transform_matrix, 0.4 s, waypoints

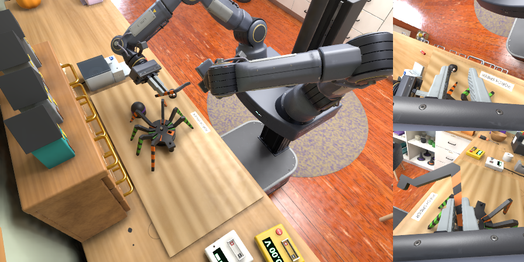R 537 -106 170, -23 90 -37, 90 34 28, 10. L 416 3 257, -29 -68 -67, -26 73 -63, 30. Base. Camera 769 497 821, -31 -49 -82, -85 53 0
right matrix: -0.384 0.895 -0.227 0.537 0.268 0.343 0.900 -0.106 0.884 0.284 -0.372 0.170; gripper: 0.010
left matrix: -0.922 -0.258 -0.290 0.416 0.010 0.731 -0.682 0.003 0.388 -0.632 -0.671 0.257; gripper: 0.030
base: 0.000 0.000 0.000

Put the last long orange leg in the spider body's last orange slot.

right matrix: -0.545 0.659 -0.519 0.487 -0.048 0.593 0.804 -0.060 0.837 0.462 -0.292 0.197; gripper: 0.000
left matrix: -0.923 -0.264 -0.281 0.417 0.000 0.729 -0.684 0.003 0.385 -0.631 -0.673 0.257
